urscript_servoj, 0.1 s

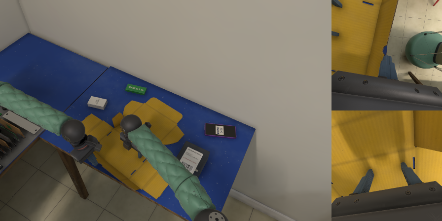R joints 74 28 -90 101 -106 85 -105, 736 -2 15, 1 0 -100, -4 -100 0, 70. L joints 77 48 -94 129 74 -68 -10, 572 78 62, 4 -29 -96, -100 2 -5, 0. Torso joints 659. Base. Camera 247 -460 1154, 53 33 -78, 57 -82 5
servoj([1.2976, 0.4963, -1.5645, 1.7553, -1.8450, 1.4873, -1.8333]) # right
rq_move(93) # right
servoj([1.3387, 0.8435, -1.6329, 2.2476, 1.2961, -1.1915, -0.1815]) # left
rq_move(255) # left
set_torso([0.659])
set_base([0.000, 0.000, 0.0000])

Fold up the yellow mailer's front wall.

servoj([1.2855, 0.4958, -1.5712, 1.7491, -1.8465, 1.4767, -1.8455]) # right
servoj([1.3709, 0.8052, -1.6694, 2.2352, 1.1599, -1.2349, -0.1032]) # left
set_base([0.000, 0.000, -0.0004])
